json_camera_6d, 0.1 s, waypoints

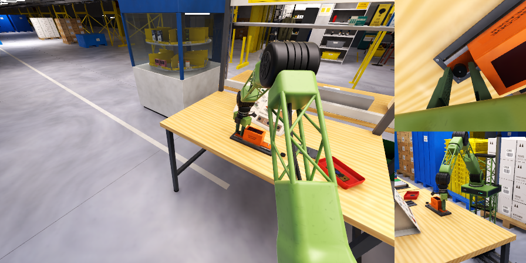R 273 13 1071, 0 82 58, 49 50 -71, 35. Base. Camera 666, 0 -82 -58
{"arm": {"position": [0.273, 0.013, 1.071], "rotation": [0.874, -0.280, 0.397, 0.485, 0.505, -0.714], "gripper": 0.035}, "base": [0.000, 0.000, 0.000]}

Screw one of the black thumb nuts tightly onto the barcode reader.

{"arm": {"position": [0.274, 0.013, 1.071], "rotation": [0.412, -0.527, 0.743, 0.911, 0.238, -0.337], "gripper": 0.035}, "base": [0.000, 0.000, 0.000]}
